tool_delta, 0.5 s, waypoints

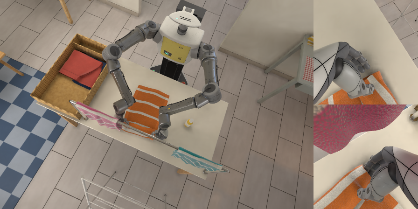R -100 1383 342, 54 82 -19, -84 53 -10, 37, tips 14 24 134, 25 78 135, 6 77 135, -11 78 132. L 131 1376 259, -57 82 -1, -78 -54 33, 38, tips 14 -24 134, 25 -78 136, 7 -78 135, -11 -78 132. Base. Camera 2218, 10 93 34, 99 -10 0

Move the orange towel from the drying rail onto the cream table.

R502497494540529540501t500500500i500499500r500501500 L500500500500500500501t500500500i500501500m500500500 B500500500
